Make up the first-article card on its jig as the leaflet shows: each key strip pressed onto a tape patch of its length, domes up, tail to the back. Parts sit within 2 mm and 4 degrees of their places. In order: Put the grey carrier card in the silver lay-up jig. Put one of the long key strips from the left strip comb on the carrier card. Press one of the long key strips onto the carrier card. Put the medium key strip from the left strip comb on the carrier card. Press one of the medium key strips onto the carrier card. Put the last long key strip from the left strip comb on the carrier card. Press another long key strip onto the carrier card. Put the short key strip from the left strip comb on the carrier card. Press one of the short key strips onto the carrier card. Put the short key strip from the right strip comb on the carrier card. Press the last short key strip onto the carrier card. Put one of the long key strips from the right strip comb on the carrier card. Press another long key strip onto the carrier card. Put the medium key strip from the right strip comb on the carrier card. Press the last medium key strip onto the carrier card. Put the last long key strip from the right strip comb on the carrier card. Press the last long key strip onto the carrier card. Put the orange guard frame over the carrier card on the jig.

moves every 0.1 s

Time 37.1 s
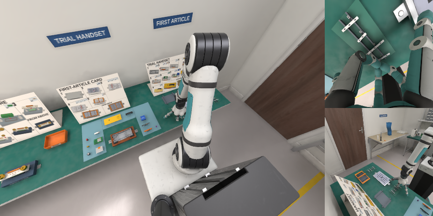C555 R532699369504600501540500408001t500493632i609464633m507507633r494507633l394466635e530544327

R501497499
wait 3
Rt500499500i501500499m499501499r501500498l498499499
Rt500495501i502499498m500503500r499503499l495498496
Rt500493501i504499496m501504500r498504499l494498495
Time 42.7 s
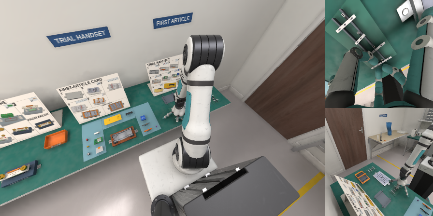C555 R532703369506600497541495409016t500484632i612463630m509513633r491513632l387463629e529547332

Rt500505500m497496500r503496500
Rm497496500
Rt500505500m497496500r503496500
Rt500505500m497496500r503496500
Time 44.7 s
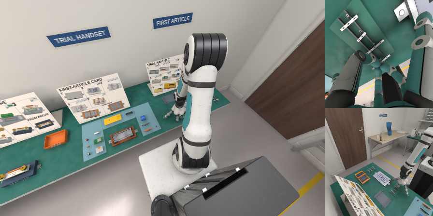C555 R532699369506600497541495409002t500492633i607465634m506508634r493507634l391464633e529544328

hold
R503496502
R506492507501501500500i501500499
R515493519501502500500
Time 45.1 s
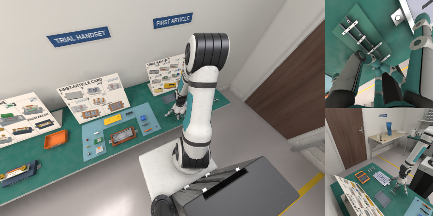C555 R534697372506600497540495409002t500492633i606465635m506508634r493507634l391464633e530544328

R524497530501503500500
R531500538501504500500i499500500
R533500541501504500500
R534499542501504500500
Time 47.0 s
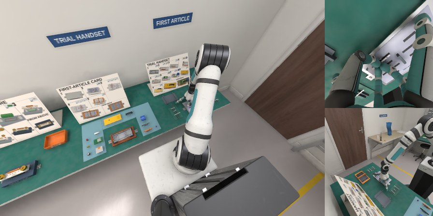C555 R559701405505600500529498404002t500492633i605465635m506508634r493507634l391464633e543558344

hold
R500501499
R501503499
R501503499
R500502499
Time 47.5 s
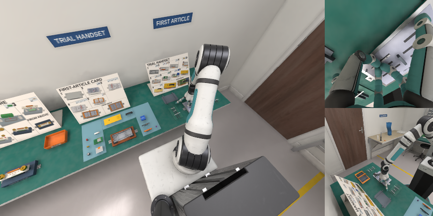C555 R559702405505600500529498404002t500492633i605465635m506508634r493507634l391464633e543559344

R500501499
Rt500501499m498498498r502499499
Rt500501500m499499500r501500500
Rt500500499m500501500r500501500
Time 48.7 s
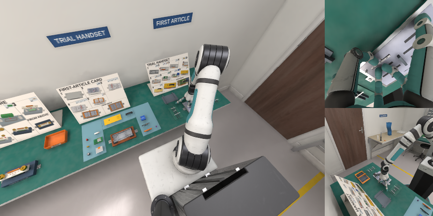C555 R559703405505600500529498404015t500485632i605465635m509512633r490512632l391464633e543559344

R500499499i508498494m500501500r500501501l496499496
R500497499t500501499i507498495m498498498r501500499l497499497
R500497499i502500498r502499499l499500499
R500497499t500500499i502500498m499499500r502498500l496499496
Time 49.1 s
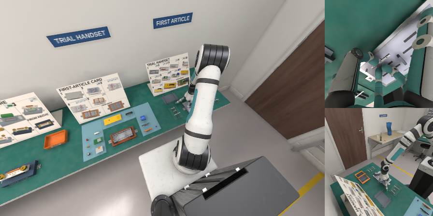C555 R559702405505600500529498404014t500486632i611464631m508511632r490513632l391464632e543559344

Rt500500501l496499496
Rl496499496
hold
Rl496499496
hold
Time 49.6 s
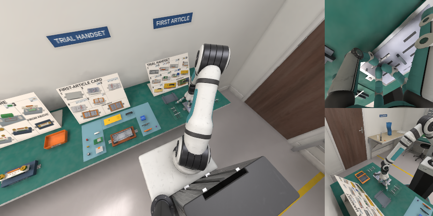C555 R559702405505600500529498404012t500486633i613464629m508512633r492511633l390465632e543559344

R501499500499497500500l496499496
R501499500498494500500
R501500500498495501500
R500501500499497501500
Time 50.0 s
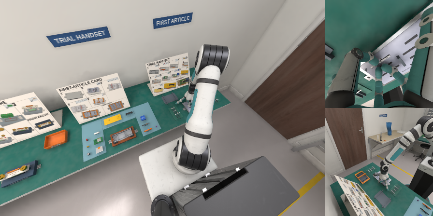C555 R559702406505600498535496407012t500486633i613464629m508512633r492511633l390465632e543559344

R500502499499498500500
R500502499
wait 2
Rt500501501m499498500r501498500l497499497
Rt500505501m497496500r503496500
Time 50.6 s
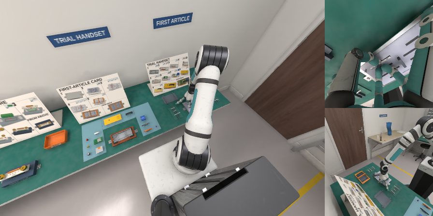C555 R559703406505600497537495407011t500487632i613464629m508511633r492511633l390465632e543560345

Rm497496500r503496500
Rt500505500m496495499r503496499
Rt500505500m496495500r504495500
Rt500501500m498498500r501500500
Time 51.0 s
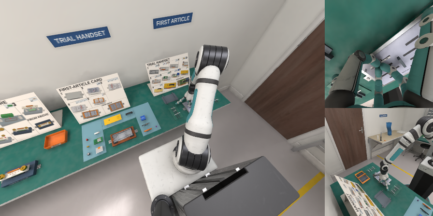C555 R559702406505600497537495407003t500491633i613464629m506508634r494508634l390465632e543560345

Rt500502497i498500502m498498497r502498497l498499498
Rt500503496i495501504m497498496r503498496l501500501
Ri494502505l503501503
Rt500503498i494502505l504501503
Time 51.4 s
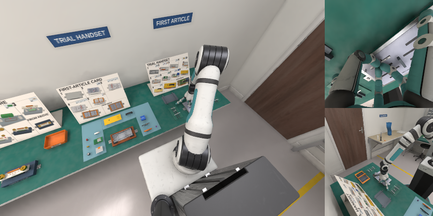C555 R559702406505600497537495407003t500491633i609465632m507508633r494508633l391465633e543560345

Ri494502505r502498498l504501503
Ri494502504
Ri494502504l504501503
Ri494502504l505501503
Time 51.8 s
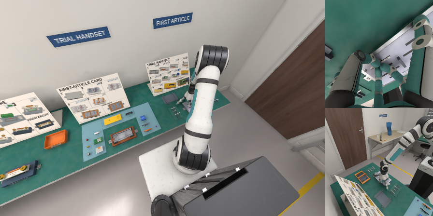C555 R559702406505600497537495407003t500491633i603467637m506508633r493508633l396466637e543560345

R500500498
R500499498i496501503l503501502
Ri495501503l503501502
R500498499i495502503
R500497499
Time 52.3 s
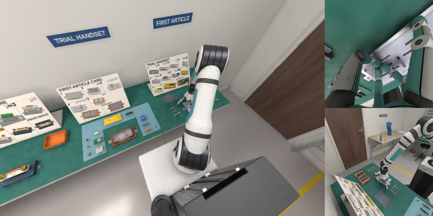C555 R560702406505600497537495407003t500491633i601467638m506508633r493508633l401467640e543560345

R500495499
R500493499
R500492499
hold
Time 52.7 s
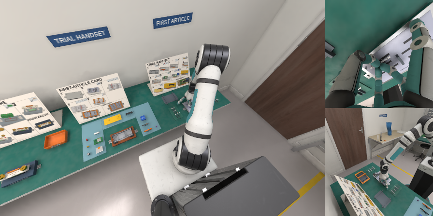C555 R559700405505600497537495407003t500491633i598468640m506508633r493508633l402468640e543559344

hold
hold
R500500499501499500500
R500502499501497501500
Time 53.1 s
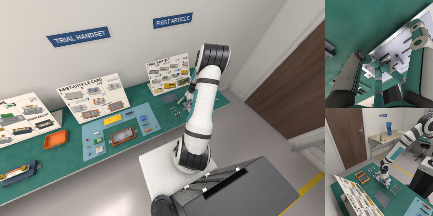C555 R559700405505600498538496408003t500491633i598468640m506508633r493508633l402468640e543558343

R501504499502495501500
R501505499502495501500
R500504499501496500500
R500503499501498500500
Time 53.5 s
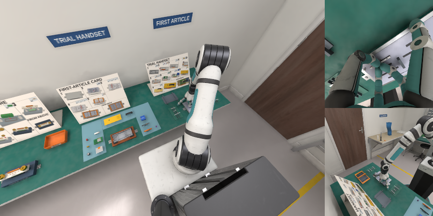C555 R560702406504600500544498410003t500491633i598469640m506508633r493508633l402468640e544559344

hold
Rt500502498m498498498
R500500499t500501499m499499499r501499499
Rt500499500m500501500r500501500
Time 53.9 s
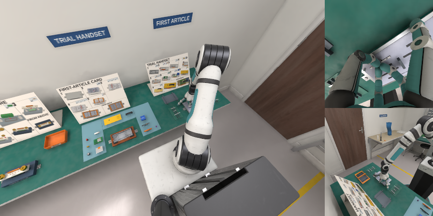C555 R560702405504600501544499410003t500491633i598469640m507508633r493508633l402468640e544559344

Rr499501500
Rt500498500m501501500
Rm501501500r499502500
Rt500497500m502503500r498503500
Rt500497500
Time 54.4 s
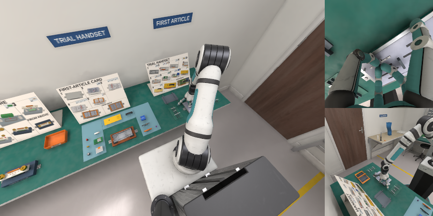C555 R560702405504600501544499410009t500488633i598469640m508510633r491510633l402468640e544559344

Rr499502500
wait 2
R500499499
R500498499i499501501
R500497499
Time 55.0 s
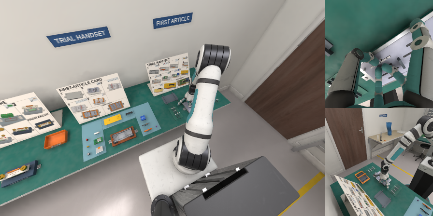C555 R560702405504600501544499410012t500487633i598469640m509511634r491511633l402468640e544559344

R500497499
R500497499
Rt500499500i507497495l493498495
Ri510496493m499500499r501500500l489497492
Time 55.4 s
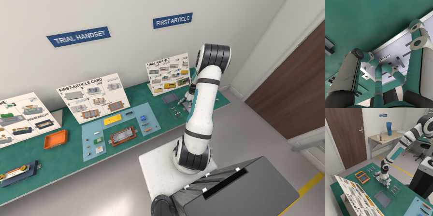C555 R560701405504600500544499410012t500487633i598469640m509511634r491511633l401467640e544558344

Ri510496493l488497491
Ri508497494l491497493
R503499496498500499500i506498495
R505499493496501498500
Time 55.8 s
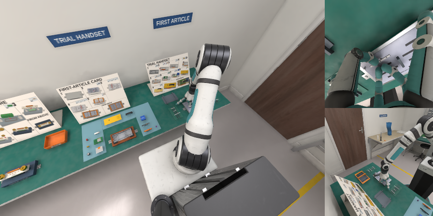C555 R560701405504600499544497410012t500486633i610465632m508511633r492511633l388464630e544559344

R505501493i503499497l499500499
R503504495498500499500
R502506496
R500506498l498499498
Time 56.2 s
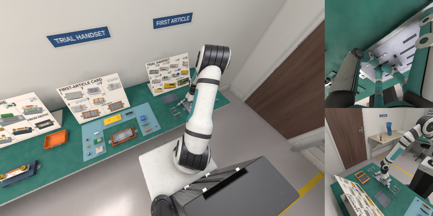C555 R562703403506600496543493410011t500487631i612464629m508511633r492511633l389464631e544560345

R500507498
R500508498
Rt500498503l499500499
Rt500497505
hold
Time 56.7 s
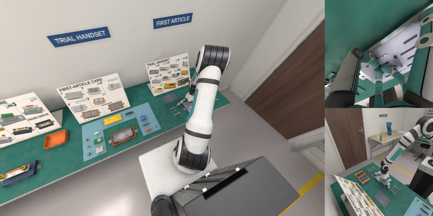C555 R562703404506600496543494410009t500488630i613464629m508511632r493511631l387463629e544560345

Rt500496506m501501502r498501503
Rr498502503
R500502497t500494507
R500496497t500494507
R497488497t500494507
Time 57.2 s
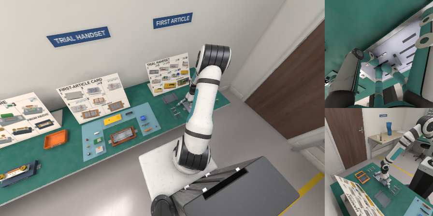C555 R561702403506600496543493410013t500485634i613464629m508512633r491512634l387463629e544559344

R492482497t500495505r499500500
R479485494500501500500t500500499m500500499r500499499
R466493490500502500500t500503496r501499499
R457498488500502501500
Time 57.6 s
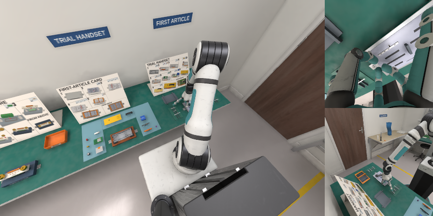C555 R551697400506600495542493409013t500484635i613464629m508511633r491512633l387463629e539555341

R454499488t500502497
R454499487500501501500
R454499487501502501500
R458499488501502501500
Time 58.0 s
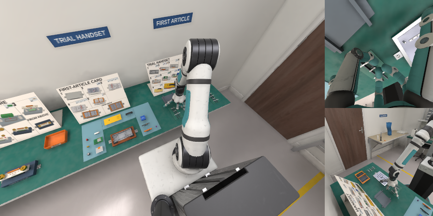C555 R531697395505600496539495408012t500486632i613464629m508512632r492511633l387463629e530552338

R464499490
R475499493500501501500
R485500495
R494500497
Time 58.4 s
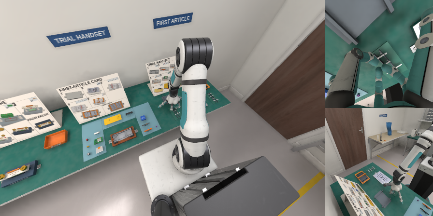C555 R521697392505600496538495408012t500486632i613464629m508512632r492511633l387463629e525551336

hold
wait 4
R501499500
hold
hold
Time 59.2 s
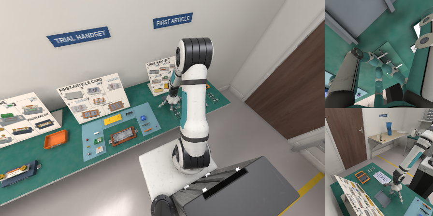C555 R521697392504600496539495408012t500486632i613464629m508512632r492511633l387463629e524551336

R501500499
hold
R501502499500501500500
R500505499
R500509500500501500500
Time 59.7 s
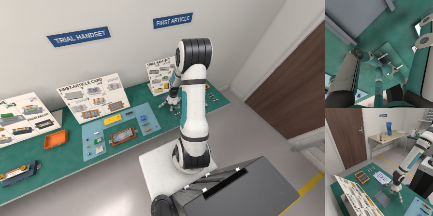C555 R521699392504600496538495407012t500486632i613464629m508512632r492511633l387463629e524551337

R500511500500501500500
R500510499500501500500
R500507499
R501503500
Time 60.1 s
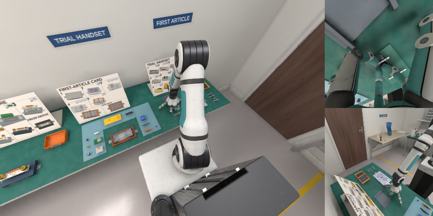C555 R521703392504600496536495407012t500486632i613464629m508512632r492511633l387463629e524554340

hold
R501500499
Rt500501501m499499501r501498500
Rt500504501m497496501r503496500
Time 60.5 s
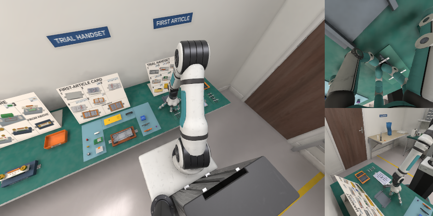C555 R521703392504600496536495407011t500487632i613464629m508511633r492511633l387463629e524554340

Rm497496500r503496500
Rt500505500m497495499r503495499
Rt500505500m499500498r504495500
Rt500505500m499501499r504495502
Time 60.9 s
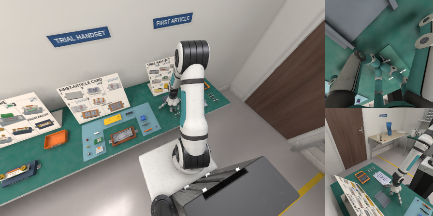C555 R521703392504600496536495407003t500491633i613464629m507508633r494507634l387463629e524554340

Rt500501499i499500501m497499498r502499498l501500501
Ri497501503l504501503
Rt500502498m496496499r502499497
Ri496501504l504501503
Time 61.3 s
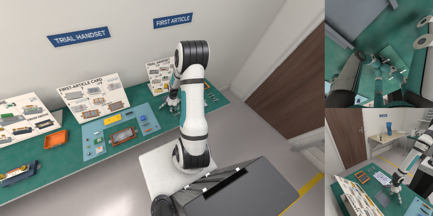C555 R521703392504600496536495407001t500492632i610464631m507507633r494506633l391464632e524554340

Rt500501500i496501504l503501503
Rt500501499
Ri499500500l503501502
hold
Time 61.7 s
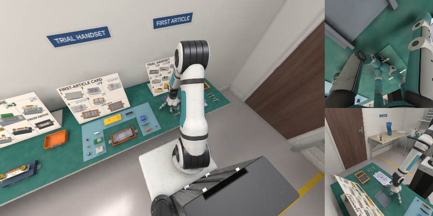C555 R521703392504600496536495407001t500492633i607465635m506506633r494506633l394465635e524554340

Rt500500499i503499497m498500499r501500499l499500499
Rt500496500i507498493m500503499r499503499l495498496
Rt500494500m502505499r498505499l494498495
Rt500494501i506498495m502505500l495498496
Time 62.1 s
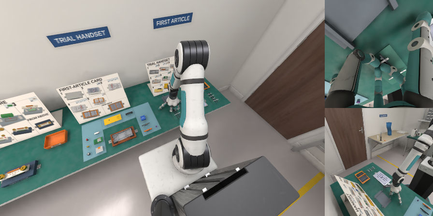C555 R521703392504600496536495407005t500490632i607465634m507508632r493508633l391464632e524554340

Rt500495501i505498495
Rt500496501i503499498
R500499499501501500500i504499496
R500499499502502501500
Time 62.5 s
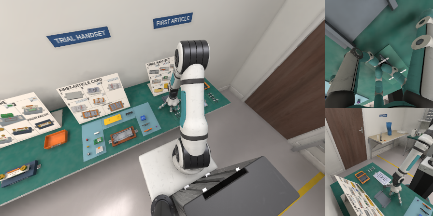C555 R521703392504600497536496407012t500485632i611464631m508511633r492511632l387463629e524554340

R501499498503502501500t500498501i502499498
R501499498503503501500t500499501
R501500498502502501500t500500501
Rt500501500
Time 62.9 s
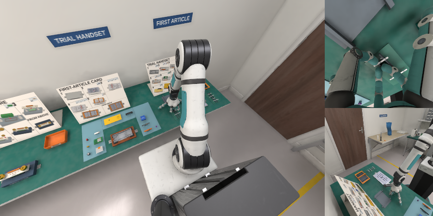C555 R521703392503600500533499406013t500484633i613463629m508512633r492511632l387463629e525553339

R500501499t500502500
hold
R500500499t500503500m498497500r502498500
Rt500504500m497496500r503496500
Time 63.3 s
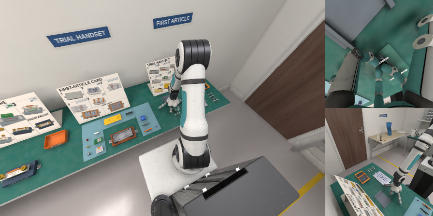C555 R521703392503600500533499406009t500487632i613463629m508510632r493510632l387463629e525553339

Rt500504500
Rt500504501m497496500r503496500
Rt500504501m496496500r504496501
Rt500500501m496496501r502499500
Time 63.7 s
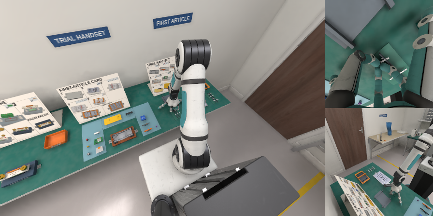C555 R521703392503600500533499406003t500491634i613463629m507507634r494507634l387463629e525553339

Rt500501498m498499498r502499498
Ri497501502l502501502
Ri497501503l503501503
Ri496502504
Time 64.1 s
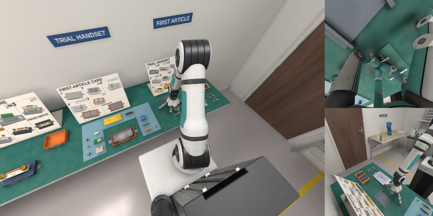C555 R521703392503600500533499406003t500490632i611464631m507507633r493507633l389464631e525553339

Ri496502504
Ri498501501l502501501
hold
R501498500i500500499
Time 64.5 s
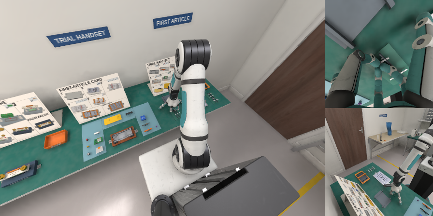C555 R521703392503600500533499406003t500491632i607465634m507507633r493507633l392465633e525553339

R501495500i498500501l502501502
R501492499
R500489499i499500501
R500491499i499500501
